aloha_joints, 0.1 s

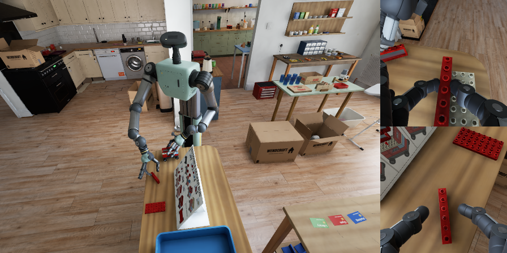R joints 41 9 -56 66 -45 -25 124, 603 114 883, 27 58 -77, 93 -37 5, 39, tips 0 -29 145, 23 102 130, 0 27 147, -23 102 130. L joints -31 3 8 125 -54 -32 95, 389 96 927, 59 -56 -58, -71 -70 -5, 9, tips 0 16 144, 23 -84 143, 0 -11 145, -23 -77 145. Torso joints 875. Base. Camera 1130 754 1883, -68 -41 -61, -50 86 -3
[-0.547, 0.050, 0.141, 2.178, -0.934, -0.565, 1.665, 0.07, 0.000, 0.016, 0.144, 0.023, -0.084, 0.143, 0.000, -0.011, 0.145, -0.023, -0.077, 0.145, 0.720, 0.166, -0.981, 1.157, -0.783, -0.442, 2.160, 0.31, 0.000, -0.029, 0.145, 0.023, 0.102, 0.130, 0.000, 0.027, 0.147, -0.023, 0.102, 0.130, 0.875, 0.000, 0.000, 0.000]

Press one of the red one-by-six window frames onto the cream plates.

[-0.536, 0.052, 0.137, 2.166, -0.944, -0.567, 1.687, 0.00, 0.000, -0.008, 0.131, 0.023, -0.089, 0.139, 0.000, 0.024, 0.122, -0.023, -0.077, 0.145, 0.720, 0.166, -0.981, 1.156, -0.783, -0.442, 2.160, 0.31, 0.000, -0.030, 0.145, 0.023, 0.103, 0.129, 0.000, 0.027, 0.147, -0.023, 0.103, 0.129, 0.875, 0.000, 0.000, 0.000]
